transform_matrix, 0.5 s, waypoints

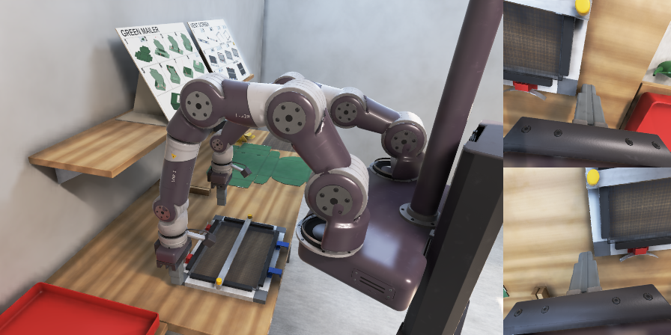R 542 -8 64, 0 0 -100, -47 88 0, 0. L 393 311 39, -1 0 -100, -42 91 0, 0. Base. Camera -144 710 681, 55 -71 -44, -77 -63 4
right matrix: -0.881 -0.474 -0.002 0.542 -0.474 0.881 0.004 -0.008 0.000 0.004 -1.000 0.064; gripper: 0.000
left matrix: -0.906 -0.422 -0.006 0.393 -0.422 0.906 -0.004 0.311 0.007 -0.002 -1.000 0.039; gripper: 0.000
base: 0.000 0.000 0.000

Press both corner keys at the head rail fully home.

right matrix: -0.908 -0.420 0.002 0.547 -0.420 0.908 0.009 -0.009 -0.006 0.007 -1.000 0.040
left matrix: -0.906 -0.422 -0.007 0.393 -0.422 0.906 -0.005 0.311 0.008 -0.001 -1.000 0.039
